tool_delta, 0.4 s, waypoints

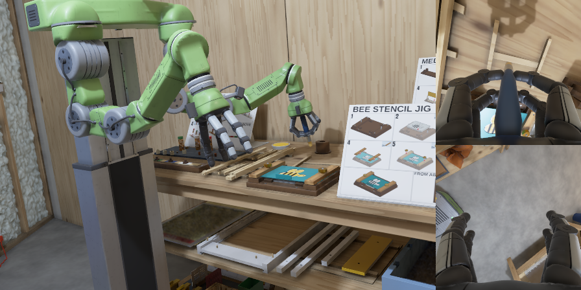R 2 215 919, 26 94 -22, 34 -30 -89, 126, tips 18 -74 147, 18 74 147, -18 74 147, -18 -74 147. L 318 341 1653, 20 98 5, 92 -18 -34, 12, tips 18 14 131, 18 -14 131, -18 -5 129, -18 5 129. Base. Camera 461, -2 20 98, 100 10 0

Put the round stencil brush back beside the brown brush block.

R500500500500500500500t500500500i500500500m500500500r500500500 L602508513505499557488t500483488i502528479m500523482r500478483 B500500500
